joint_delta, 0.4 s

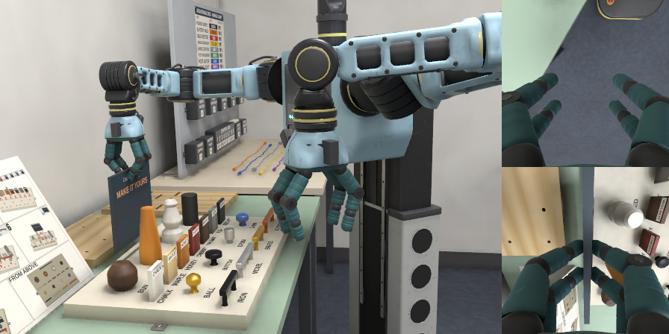R joints 86 53 -80 106 -90 97 87, 462 -217 999, -2 0 -100, -82 57 1, 1, tips 19 -7 131, 19 11 131, -19 10 131, -19 -7 130. L joints 49 109 -44 137 -77 85 -147, 303 361 1013, 0 0 -100, -100 0 0, 60, tips 18 38 131, 19 -38 131, -19 -38 131, -19 38 131. Torso joints 704. Base. Camera 661 983 1238, -38 -91 -19, -92 39 -4

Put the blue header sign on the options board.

R495439497485493493545499t499523486i500463473m500464474r500533476 L501501499501501499499500i500499500m500500500r500500500
